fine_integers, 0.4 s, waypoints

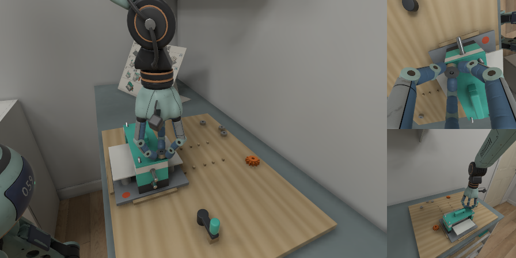R 403 -140 973, 0 0 -100, -66 75 0, 22, tips 0 -18 147, 17 10 147, -15 10 147. Base. Camera 308 -504 1237, 37 79 -49, 91 -41 3
40336,-13985,97294,-11062,29374,10,2153,0,-1820,14721,1714,973,14691,-1523,1029,14696,0,0,0

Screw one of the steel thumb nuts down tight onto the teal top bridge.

40283,-14052,97166,2599,31277,-11,341,0,-720,14121,15,6,13701,-84,-5,13711,16,-2,-1
